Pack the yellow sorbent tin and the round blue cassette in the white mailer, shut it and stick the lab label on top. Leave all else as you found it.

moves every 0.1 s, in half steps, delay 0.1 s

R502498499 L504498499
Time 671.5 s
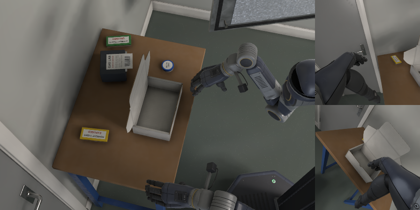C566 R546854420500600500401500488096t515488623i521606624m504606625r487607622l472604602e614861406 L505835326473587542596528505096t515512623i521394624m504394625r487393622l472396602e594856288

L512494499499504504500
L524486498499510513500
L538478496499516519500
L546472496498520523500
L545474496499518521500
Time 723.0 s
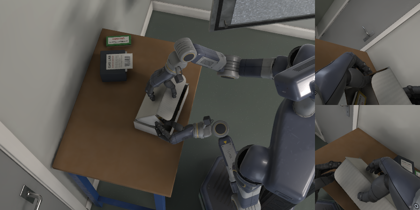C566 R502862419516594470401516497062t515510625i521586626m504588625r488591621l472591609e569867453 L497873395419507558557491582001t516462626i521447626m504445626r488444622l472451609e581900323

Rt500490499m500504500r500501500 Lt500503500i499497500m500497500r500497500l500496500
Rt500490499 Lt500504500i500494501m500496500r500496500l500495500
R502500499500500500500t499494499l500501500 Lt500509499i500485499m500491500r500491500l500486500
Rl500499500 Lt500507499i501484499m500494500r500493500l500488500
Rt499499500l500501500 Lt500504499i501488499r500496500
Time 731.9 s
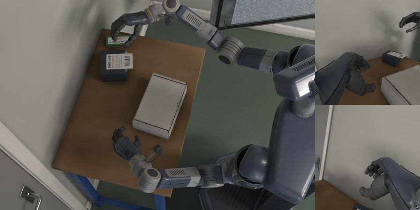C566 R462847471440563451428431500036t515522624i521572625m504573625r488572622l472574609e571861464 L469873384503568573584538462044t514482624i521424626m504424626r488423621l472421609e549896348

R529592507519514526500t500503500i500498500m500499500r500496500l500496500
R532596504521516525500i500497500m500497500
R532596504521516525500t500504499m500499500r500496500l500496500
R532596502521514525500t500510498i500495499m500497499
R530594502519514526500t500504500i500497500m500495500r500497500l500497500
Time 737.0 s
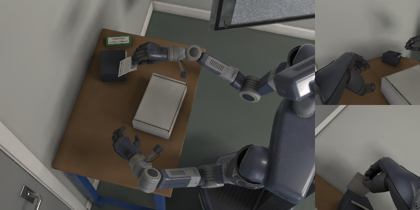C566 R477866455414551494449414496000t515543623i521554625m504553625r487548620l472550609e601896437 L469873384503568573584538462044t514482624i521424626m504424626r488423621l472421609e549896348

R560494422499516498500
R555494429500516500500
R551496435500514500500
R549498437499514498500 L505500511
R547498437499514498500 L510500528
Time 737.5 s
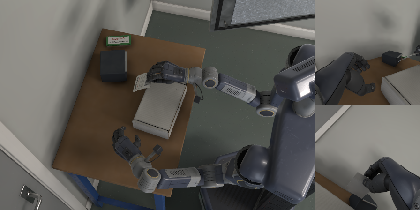C566 R493865433415552507448415505000t515543623i521554625m504553625r487548620l472550609e616901424 L469873385503568573584538462044t514482624i521424626m504424626r488423621l472421609e549896348

R546502442499514498500 L514500544
R542516456499510498500 L519500563
R537530469500506500500 L523500577500498500500
R532540481 L524500583
R526544489 L525500584
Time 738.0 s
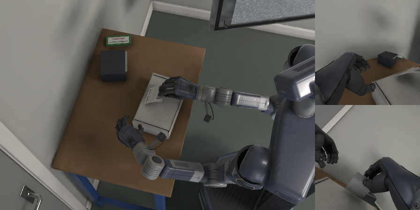C566 R503870422416553514448415509000t515543623i521554625m504553625r487548620l472550609e629901426 L474874402502568573585538462044t514482624i521424626m504423626r488423621l472421609e555897350

R521542492 L524500583
R519538493 L522502575
R519532493 L519502561
R515526494 L514500546
R509514495 L508498523
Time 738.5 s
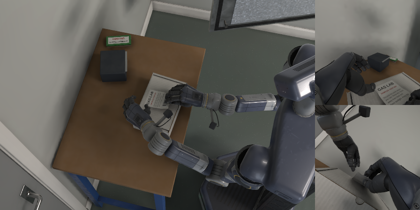C566 R508880421416553514448415509000t515543623i521554625m504553625r487548620l472550609e637901430 L479874421502568573585537462044t514482624i521424626m504423626r488423621l472421609e557897352

hold
hold
hold
hold
hold
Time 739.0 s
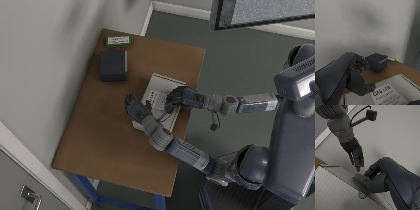C566 R508881420416553514448415509000t515543623i521554625m504553625r487548620l472550609e637901430 L479874422502568573585538462044t514482624i521424626m504423626r488423621l472421609e557897352

L501498498
hold
L501498498
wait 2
Rt502513495i499489495m501494497 L506506515
Rt503523490i498484493m501491496r501499500 L512512528
Rt504527486i498482491m501490495r501498499 L513518532
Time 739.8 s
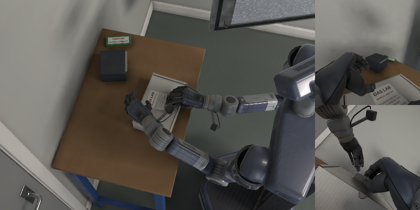C566 R508881420416553514448415509000t515543623i520554625m504553625r488548620l472550609e637901430 L480875424502568573585538462044t514482624i521424626m504423626r488423621l472421609e558898352

Rt504528486 L510522528
Rt504527486 L507524517
Rt502521491i498486494m500493496 L502524506
R504498499499500496500t500507497i498495498m500497499 L494516502
R504496499498500492500t500499500i499501500m500501500r500501500l500501500 L488510503t499502500
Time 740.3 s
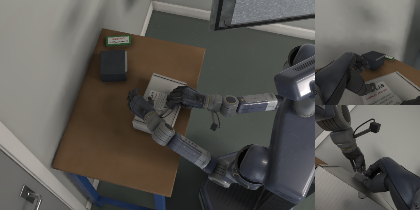C566 R509881420417554514447416509000t516543623i521554625m504553625r488547620l472550609e637901430 L481881429502568573585538463043t517481624i521424626m504423626r488423621l472421609e560898352

R504494499500500492500t500498500i500502500m500502500r500503500l500503500 L491508505
R504492499500500492500t500497500i500503500m500504500r500505501l500504500
R504494499497500490500t500496500i500504500m500504500r500505501l500505500 L500506500t495503500
R506496498497500490500t500491500i500507500m500508500r500511501l500509500 Lt494505500
R505498497500500494500t499489500i500505500r499511501l500507500 Lt493505500
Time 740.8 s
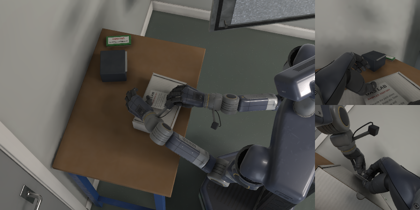C566 R509880420421560513440420510004t516539624i521558625m504558625r488552620l472556609e635901429 L479881429502568573585538463042t518480624i521424626m504423626r488423621l472421609e559898352

R505498497501500496500t499490501m500504500l500507500 Lt493506500
R505496497499500496500t499493501r499504501l500505500 Lt492506500
R506496498499500496500r500502500
R508498498 Lt491507500
R508498498
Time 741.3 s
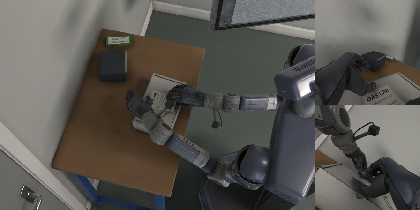C566 R510879420424564513437423510020t515528625i521562625m504563625r487563621l472565609e634901429 L479881429502568574585538463043t518482624i521424626m504423626r488423621l472421609e559898352

Rt500499500 Lt490506500
R505496497t500500499 Lt490506500
Rt500501500
Rt500502500 Lt490506500
R504500499t500503500
